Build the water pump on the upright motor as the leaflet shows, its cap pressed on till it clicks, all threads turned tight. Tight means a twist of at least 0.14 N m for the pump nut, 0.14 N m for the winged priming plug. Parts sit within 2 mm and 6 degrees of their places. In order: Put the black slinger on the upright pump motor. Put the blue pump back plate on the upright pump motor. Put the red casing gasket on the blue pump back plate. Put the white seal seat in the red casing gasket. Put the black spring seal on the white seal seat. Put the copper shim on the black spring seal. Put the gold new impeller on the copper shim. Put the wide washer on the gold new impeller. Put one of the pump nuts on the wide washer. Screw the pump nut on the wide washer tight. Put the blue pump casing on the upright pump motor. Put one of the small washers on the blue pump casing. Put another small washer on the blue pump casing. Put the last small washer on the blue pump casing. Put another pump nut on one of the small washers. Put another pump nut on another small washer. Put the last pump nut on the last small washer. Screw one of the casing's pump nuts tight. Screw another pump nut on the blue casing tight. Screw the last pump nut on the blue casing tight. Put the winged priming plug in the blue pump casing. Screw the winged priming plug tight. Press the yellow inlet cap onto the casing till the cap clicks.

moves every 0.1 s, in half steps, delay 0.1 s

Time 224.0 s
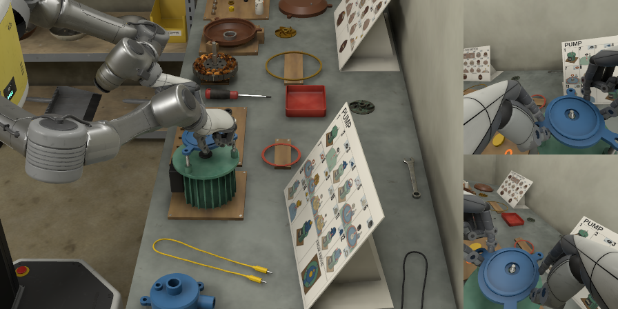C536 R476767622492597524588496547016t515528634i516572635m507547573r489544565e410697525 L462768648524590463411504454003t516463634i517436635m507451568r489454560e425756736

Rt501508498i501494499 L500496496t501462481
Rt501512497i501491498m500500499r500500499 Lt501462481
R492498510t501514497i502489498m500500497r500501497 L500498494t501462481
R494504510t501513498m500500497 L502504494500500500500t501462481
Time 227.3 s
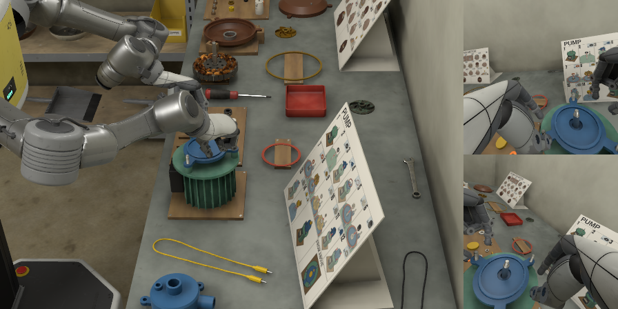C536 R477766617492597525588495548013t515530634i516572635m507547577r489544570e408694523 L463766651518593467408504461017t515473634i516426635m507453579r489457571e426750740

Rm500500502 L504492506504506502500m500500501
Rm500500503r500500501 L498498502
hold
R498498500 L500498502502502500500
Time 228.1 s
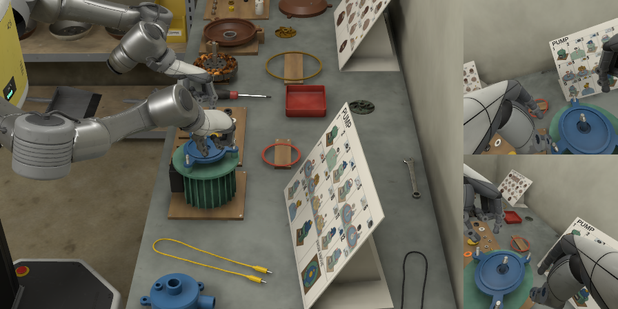C536 R475761611495599516587496550014t515529634i516572635m507547580r489543572e405689520 L470761655505598483401502483017t515473634i516426635m507453580r489456571e430739744

R475468458480496494500 L522478516520526506500
R480478470484498496500 L508488508508512502500
R484482476486498496500 L510490506510512500500
R486482478488498496500 L518486510516520500500
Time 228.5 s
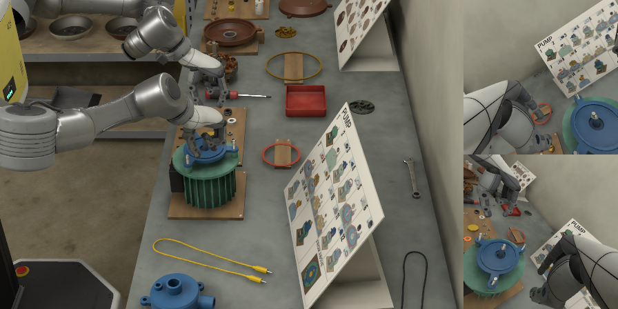C536 R471756604499600505586499551014t515529634i516572635m507547580r489543572e400684518 L473759657501600492400500496017t515473634i516426635m507453580r489456571e433732745

R490486484492498498500 L514488508514518502500
L504492504
hold
L498498502
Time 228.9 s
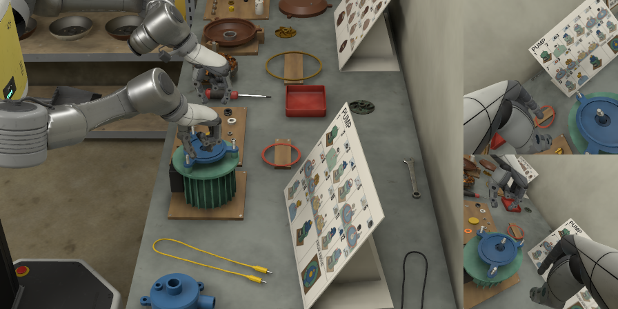C536 R470755601500600500585500553014t515529634i516572635m507547580r489543572e398682517 L476757658500600500400499506017t515473634i516426635m507453580r489456571e434728745

hold
hold
R498498504 L498500502
hold
R500500504 L498500504
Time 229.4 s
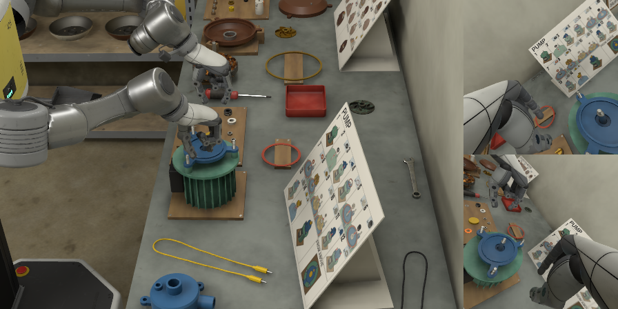C536 R470755601500600500585500553014t515529634i516572635m507547580r489543572e398682517 L476757658500600500400500506017t515473634i516426635m507453580r489456571e433728745

hold
hold
R496498502
Li500499501
Lt499506502i499492502
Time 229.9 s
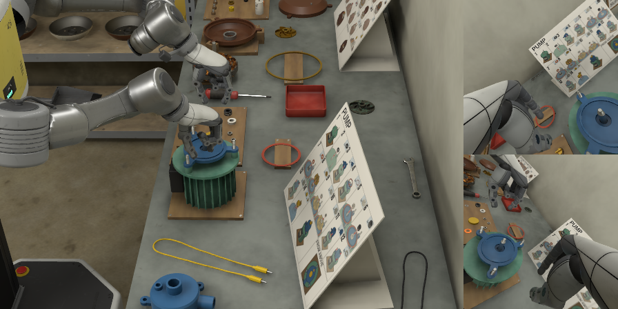C536 R470755602500600500585500553014t515529634i516572635m507547580r489543572e398682517 L476757659500600500400500506017t515473634i516425635m507453580r489456571e433728746

Lt497519502i499479502
Lt495529501i500473500
Lt496529497i501473497
Lt497519497i501482497
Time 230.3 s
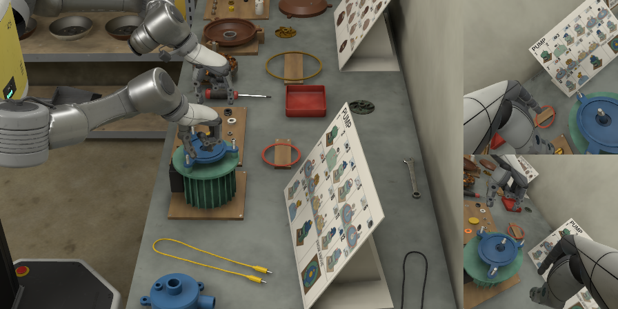C536 R470755602500600500585500553014t515529634i516572635m507547580r489543572e398682517 L476757659500600500400500506054t511497636i516401637m507453580r489456571e433728746

hold
hold
hold
R498486502 L512500504t501496501i500503501
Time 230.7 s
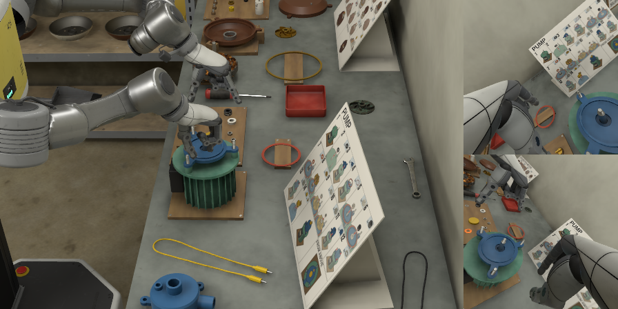C536 R470755602500600500585500553014t515529634i516572635m507547580r489543572e398682517 L476757659500600500400500506072t509510633i517389635m507453580r489456571e433728746

R498474498 L528504508500502498500t501493501i499506501e500492504
R494476484500498500500 L546510511500506498500t502490500i500509500
R491484466500496500500 L556516513500506500500t502490500i500510500
R485500440500492500500 L560522513500506500500t502491500i500509499
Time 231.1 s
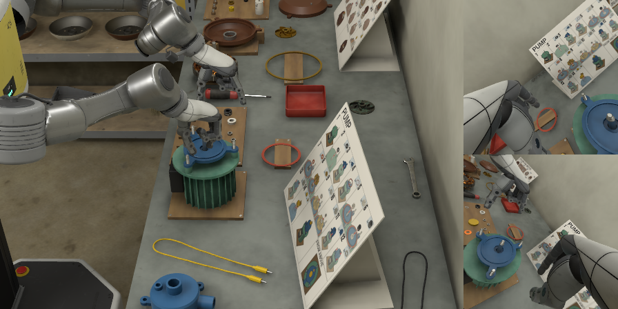C536 R469751598500600500584500554014t515529634i516572635m507547580r489543572e395679515 L485760660499600501400499509056t510499634i516400636m507453580r489456571e433727746

R481510420500488500500e446490471 L556528511498506498500t502491497i500509496
R479516408500488500500e437486469 L552536511498510498500t502490493i500510492
R478516404498488500500 L550542511498516498500t503490490i500510490
R480516406498488500500 L546544513500514498500t502490491i500510492
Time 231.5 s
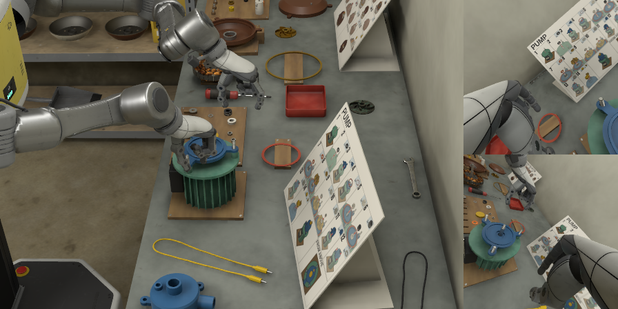C536 R466754579500600500579500561014t515529634i516572635m507547580r489543572e381677508 L497767662499600500401499517036t513486627i516414628m507453580r489456571e433730746

R481516414500488500500 L544548513500510498500t502490495i500510496
R485510436500490500500 L544548511498510498500t502491498i501510499
R489506458 L544548509498510498500i501510500
R494502482498498502500 L544548511498510498500i501506500
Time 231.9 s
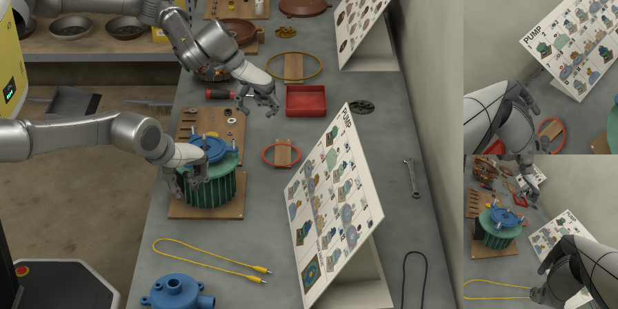C536 R463757565501600500575499566014t515529634i516572635m507547580r489543572e372677505 L506777664499600500403499524019t515475622i517426624m507453580r489456571e432733745

L544550511500510498500t501497500i501505500e504512482
L544548511500508498500t501496500
L544546509498508498500t501496500
L544548509498510498500t501495500
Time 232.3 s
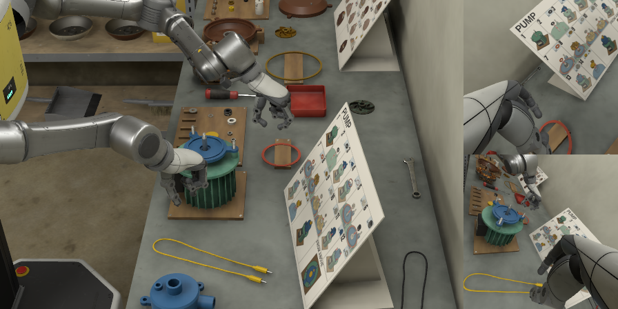C536 R463757564500600500575500566014t515529634i516572635m507547580r489543572e372677505 L515787666499600501405499530014t516472622i518430624m507453580r489456571e433736741

L544548509500510498500t500497499i500504498
L544548511500508498500t500499500i500501500
L542546509498508498500t500499500
L534538509498508496500
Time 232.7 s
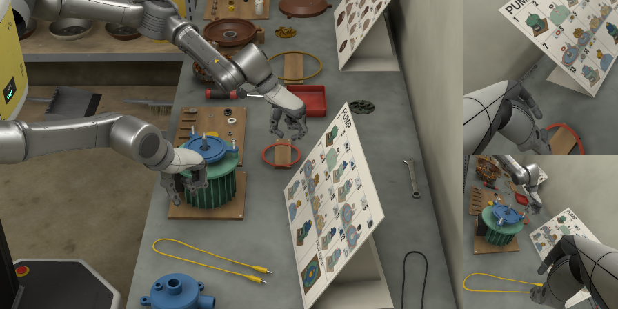C536 R463757564500600500575500566014t515529634i516572635m507547580r489543572e372677505 L526799668499600500407499537010t517468622i518432624m507453580r489456571e434738734

L526526508500506496500
L512514504
L502504502
hold
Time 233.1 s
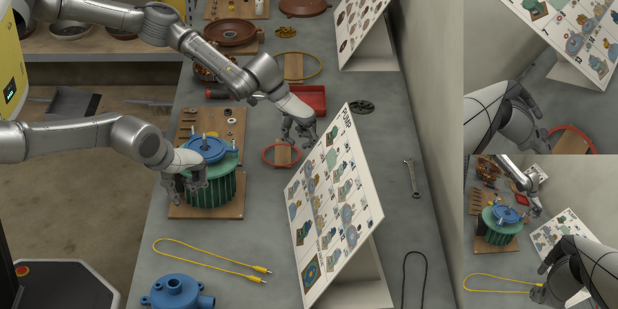C536 R463757564500600500575500566014t515529634i516572635m507547580r489543572e372677505 L530803668500600500408500540009t517468622i518432624m507453580r489456571e435739730

hold
L498510502500496500500
L498524504500490500500
L498534504500488500500
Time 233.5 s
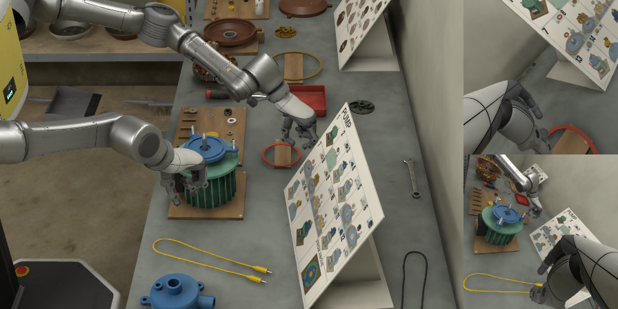C536 R462757564500600500575500566014t515529634i516572635m507547580r489543572e372677505 L530805669500600500407500537009t517468622i518432624m507453580r489456571e434741729

L498536506498488500500
L498530504
L498524502
hold
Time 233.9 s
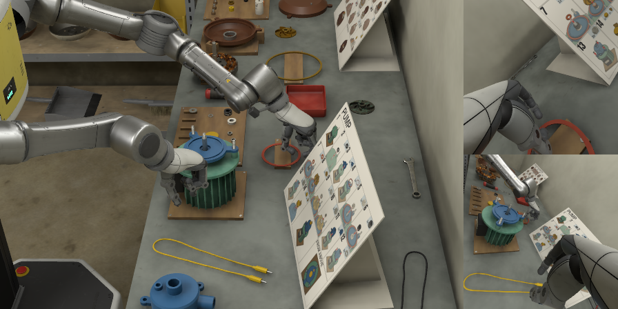C536 R463757564500600500575500566014t515529634i516572635m507547580r489543572e372677505 L530811669500600499405500532009t517468622i518432624m507453580r489456571e433745726

hold
L496498502
Lt500499500i500502500
Lt501495500i501506500
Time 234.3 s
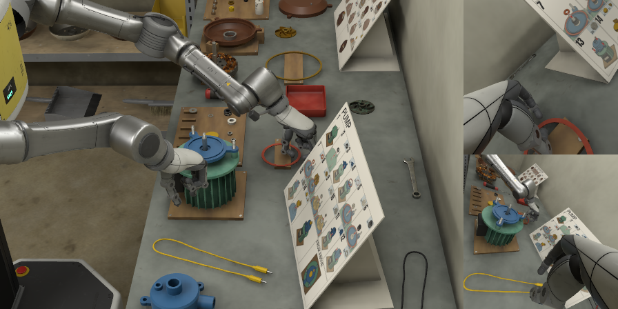C536 R463757564500600500575500566014t515529634i516572635m507547580r489543572e372677505 L530812669500600500405500532009t517467622i518432624m507453580r489456571e433745726

L498498502
Lt501496500i501506499
L498498502t501496500i500506499
Lt501496500i500505500
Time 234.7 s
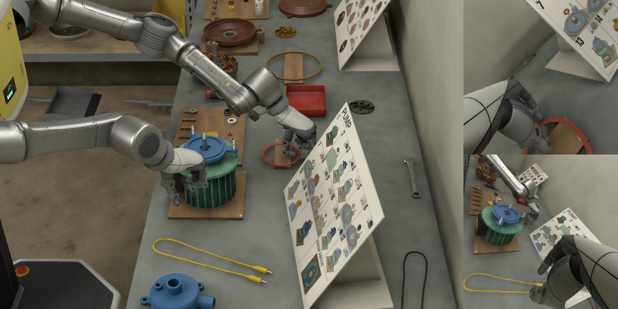C536 R463757564500600500575500566014t515529634i516572635m507547580r489543572e372677505 L530813669500600500405500532001t518462622i520438624m507453580r489456571e433745726

Lt501496500i500505500
Lt501496500i501504500
Lt500499500i500501500
Lt500497499i500503498m500500499r500500499
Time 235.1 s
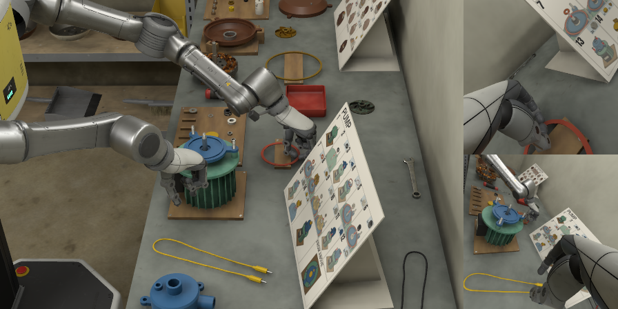C536 R463757564500600500575500566014t515529634i516572635m507547580r489543572e372677505 L530813669500600500405500532000t518459623i520443624m507453580r489456571e433745726

Lt500496498i500504497m500500496r500500497
Lt501494498i501506497
Lm500500497r500500497
Lm500500497r500500497
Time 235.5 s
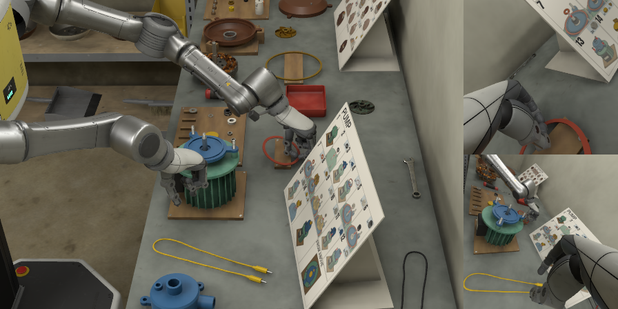C536 R463757564500600500575500566014t515529634i516572635m507547580r489543572e372677505 L530813669500600500405500532000t518458622i519443624m507453576r489456568e433745726

Lt500495498m500500497r500500497
L498496502t500495498i501507496m500500497r500500497
L498488502t500495498m500500497r500499497e506488496
L496478502
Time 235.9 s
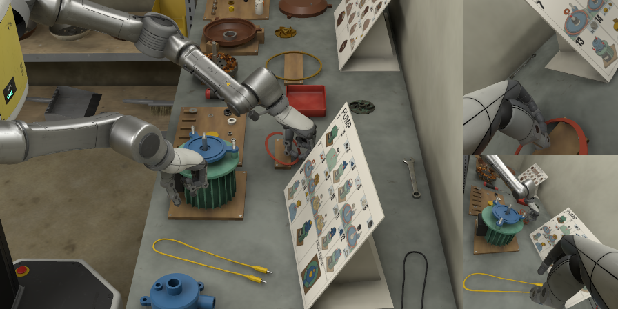C536 R463757564500600500575500566014t515529634i516572635m507547580r489543572e372677505 L530812669500600500405500532000t518457622i519443624m507453573r489456565e433744727

L494472500t500495498m500500497r500499497
L492470498
L488462494500504500500t500496499m500499497r500499498
L482450488500508500500
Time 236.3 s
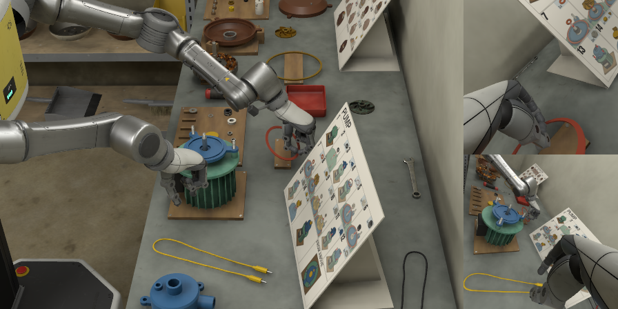C536 R463757564500600500575500566014t515529634i516572635m507547580r489543572e372677505 L529807669500600500405500532000t518457622i519443624m507453570r489455562e434742730

L474428482500512500500
L468406477500514500500
L466396473500516502500e512444522
L464396471500516502500
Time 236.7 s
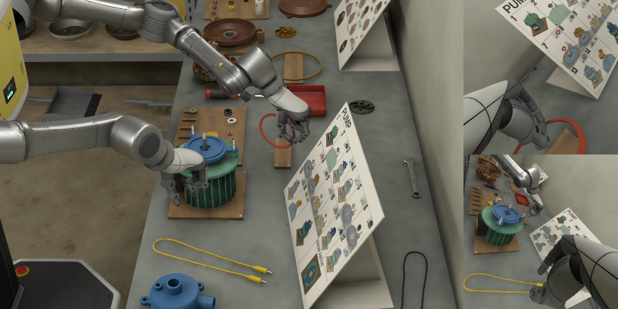C536 R462757564500600500575500566014t515529634i516572635m507547580r489543572e372677505 L523788663501600500409501541000t518457622i519443624m507452568r489454561e435734736

L464394473500516502500
L462396471500518502500
L453404465500518502500
L443416457500518502500
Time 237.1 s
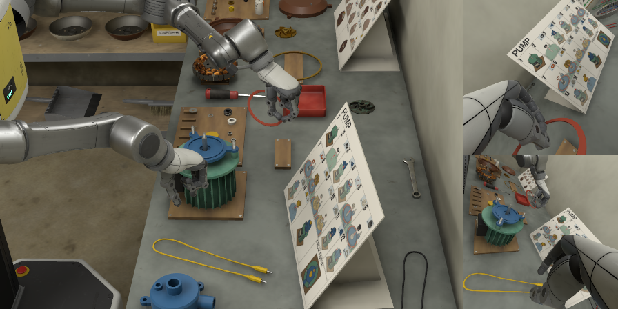C536 R463757564500600500575500566014t515529634i516572635m507547580r489543572e372677505 L517770658501600500414501551000t518457622i519443624m507452568r489454561e437723739

L431442445500518502500e508468494
L421468435500518502500
L415488429500516502500
L413498429500516502500
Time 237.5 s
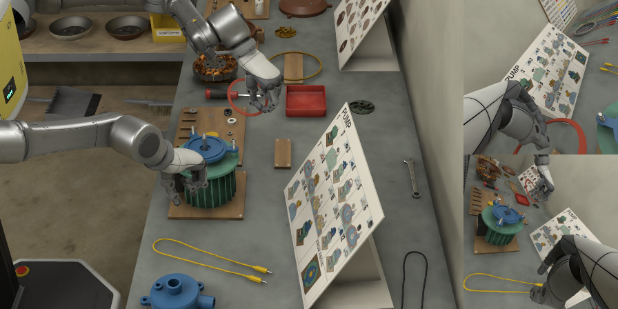C536 R462757564500600500575500566014t515529634i516572635m507547580r489543572e372677505 L500759643501600500422500562000t518457622i519443624m507452568r489454561e438720738

L413504429500516502500
L417504433498516502500t499496499r500499499
L427510441498516502500t499496499
L441518455500516500500t499496499
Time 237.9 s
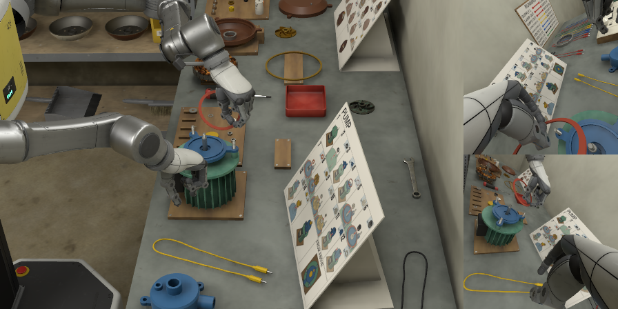C536 R462757564500600500575500566014t515529634i516572635m507547580r489543572e372677505 L483761629500600500429500571000t518457622i519443624m507452568r489454560e439723732

L462528473500512500500t499496499
L482532488t499496499
L494522498t499496499
Lt499496499
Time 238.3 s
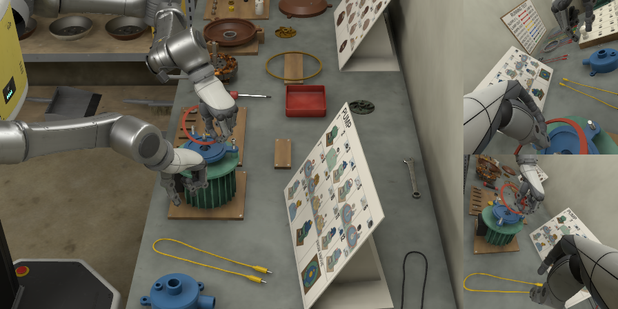C536 R463757564500600500575500566014t515529634i516572635m507547580r489543572e372677505 L478767625500600500433500574000t518457622i519443624m507452568r489453560e439727730

L498498504500502500500t499496499
Lt499496499
Lt499496499
Lt499496499i502508496
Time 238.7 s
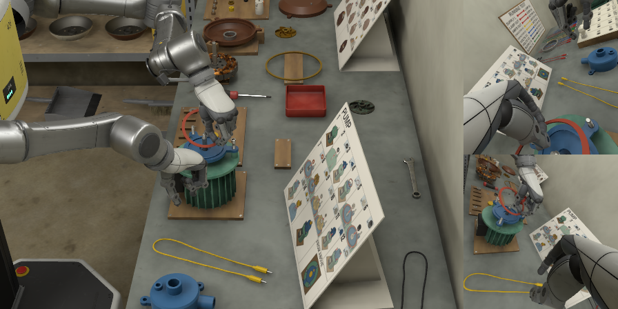C536 R462757564500600500575500566014t515529634i516572635m507547580r489543572e372677505 L478767625500600500434500575000t518458622i519443624m507452568r489453560e439727730

Lt499496499
Lt499496498
Lt499496498
Lt499495498
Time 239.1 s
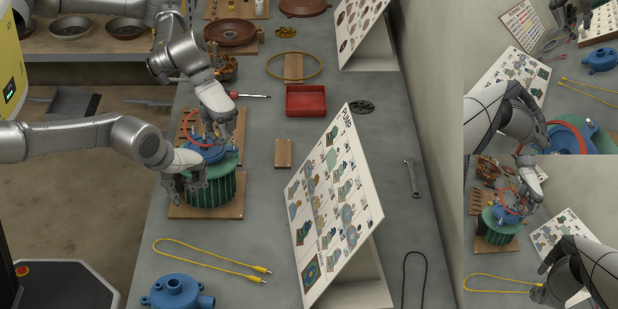C536 R463757564500600500575500566014t515529634i516572635m507547580r489543572e372677505 L478767625500600500434500575000t518458622i520443624m507452568r489453560e439727730

L500498502t499495499
Lt499495499
Lt499495499
L496500502494500498500t499495498
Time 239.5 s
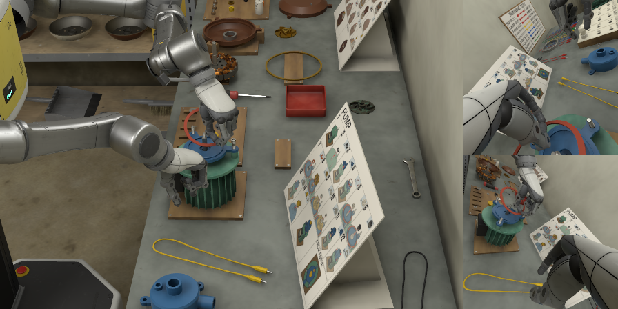C536 R463757564500600500575500566014t515529634i516572635m507547580r489543572e372677505 L478767625500600500434500575000t518458622i520443624m507452568r489453560e439727730

L494506502486500494500t500495498
L494512502480500490500t500495499e482540526
L494516500476500486500t500496499e476552528
L494518500474500486500t500496499i501507495
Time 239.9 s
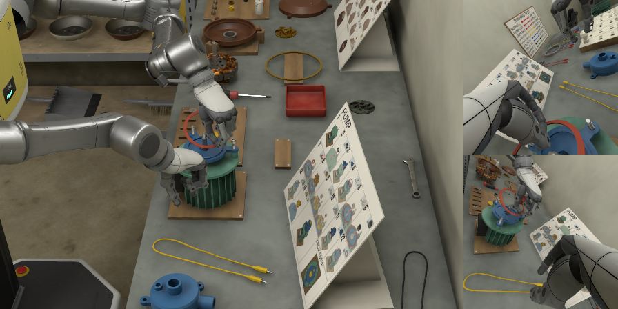C536 R462757564500600500575500566014t515529634i516572635m507547580r489543572e372677505 L478769624506599487434514574000t518458622i520443625m507452568r489453560e435734735

L494518502476500488500
L494524504482500492500
L494534504
L494536506
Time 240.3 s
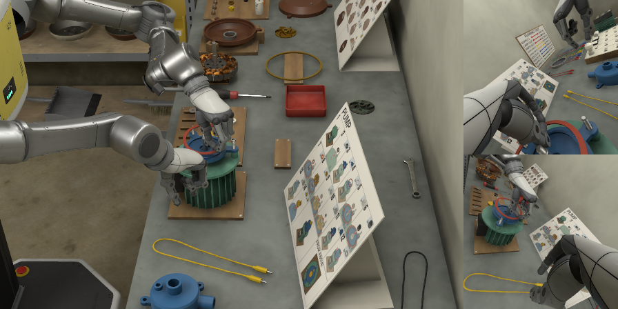C536 R463757564500600500575500566014t515529634i516572635m507547580r489543572e372677505 L478774624512596475435526572000t519456622i521442625m507452568r489453560e430745739

L494532508
L494528508t500497498i500508496
L496528506
L498526504t500500499i501504498
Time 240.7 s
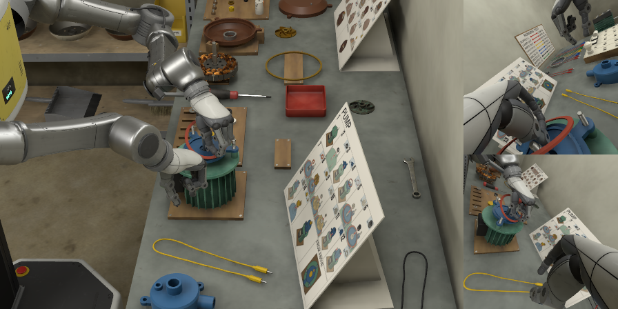C536 R462757564500600500575500566014t515529634i516572635m507547580r489543572e372677505 L477775623510597477435524572000t519453621i520441625m507452568r489453560e430744738

Lt500501501i501500500
L498522508t500502501i501499500
hold
Lt499504501i500500499
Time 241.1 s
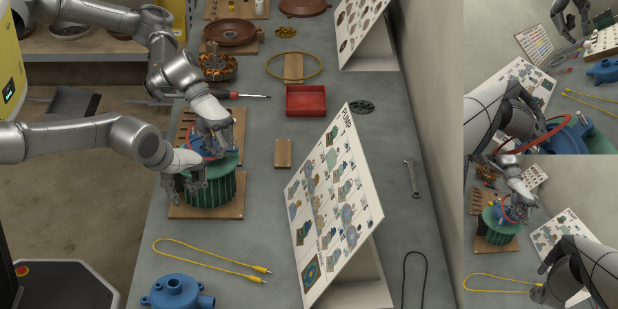C536 R462757564500600500575500566014t515529634i516572635m507547580r489543572e373677505 L477776623511597477435524572000t519452621i520439625m507452568r489453560e430745738

Lt499505501i500499500
Lt498511501i500496499m500500501r500500501
Lt497516502i499493499m500501506r500502505
L498520508t497519503m500502508r500503507
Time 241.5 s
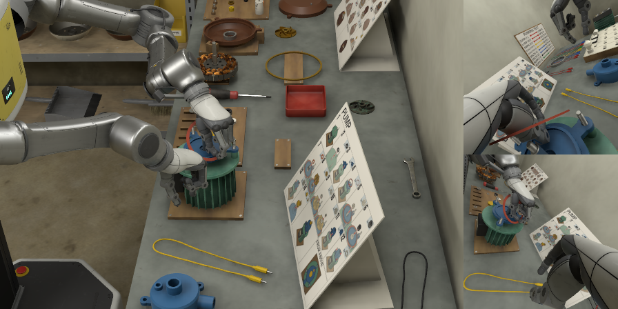C536 R462757564500600500575500566014t515529634i516572635m507547580r489543572e373677505 L478776623511597477435524572000t519452620i520436624m507452569r489453561e430745737

L496520510494500496500t496521503i498498499m500501508r500503507
Lt496522504i499501500m500500506r500501506
Lt496523504r500500504
Lt496524504
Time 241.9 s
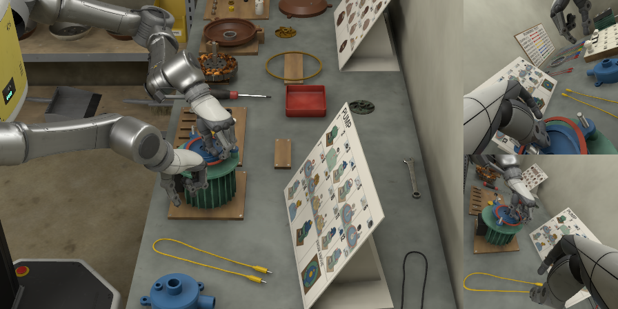C536 R463757564500600500575500566014t515529634i516572635m507547580r489543572e372677505 L478776622511597477435524572000t519457618i518433624m507453578r489457569e430745737

L494520514t495525506m500500501r500500501
Lt495526506
Lt495527506
Lt495527506
L494516514t495528507
